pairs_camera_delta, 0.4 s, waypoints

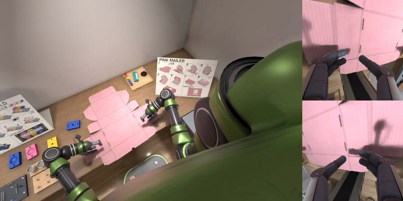R -31 129 898, -33 62 71, 80 -22 56, 30, tips 0 -24 145, 12 23 146, -12 23 147. L -334 287 807, 32 28 91, 79 -60 -9, 29, tips 0 24 145, 12 -23 147, -12 -23 146. Base. Camera 914, 0 -49 -87

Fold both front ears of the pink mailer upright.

R: position x=+39 y=+38 z=+8 rotation rx=-0.1 ry=+0.3 rz=-0.3 grip=-1 thumb thumb_x=+0 thumb_y=+0 thumb_z=+0 index index_x=+0 index_y=+0 index_z=+0 middle middle_x=+0 middle_y=-1 middle_z=-1 | L: position x=+8 y=+54 z=-1 rotation rx=-0.4 ry=+0.0 rz=+0.2 grip=-1 thumb thumb_x=+0 thumb_y=+0 thumb_z=+1 index index_x=+0 index_y=+0 index_z=+0 middle middle_x=+0 middle_y=+0 middle_z=+0 | base forward=+0 left=+0 turn_left=+0.0
